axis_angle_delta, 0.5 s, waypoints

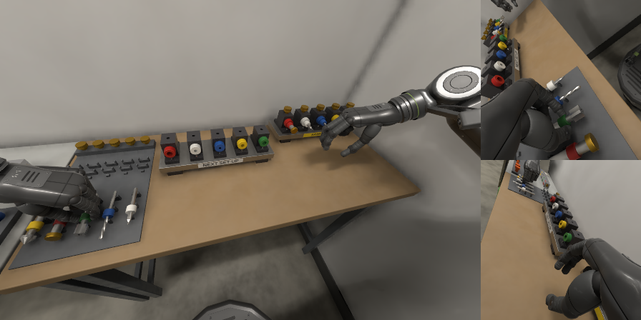R 457 -365 97, 0 27 -96, 44 86 25, 40, tips 15 19 125, 23 74 125, 6 75 125, -10 40 66, -21 39 60. L 429 231 23, 0 0 -100, -1 100 0, 4, tips 16 -34 124, 16 -61 125, 6 -44 68, -10 -40 60, -21 -40 54. Base. Head -15 31. Camera 216 -23 363, 66 -22 -72, -24 -97 7

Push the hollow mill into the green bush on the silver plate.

right position: 0.0 -0.1 0.0; gripper: 4.0; thumb: 0.0 0.0 0.0; index: 0.0 0.0 0.0; middle: 0.0 0.0 0.0; ring: 0.1 0.0 0.0; little: 0.0 0.0 0.0
left position: 0.4 -4.4 3.6; gripper: 0.0; thumb: 0.2 -1.8 -0.7; index: 0.3 1.6 -0.7; middle: 0.0 0.0 -0.4; ring: 0.0 0.0 -0.3; little: 0.0 -0.1 -0.3
base: 0.0 0.1 0.0
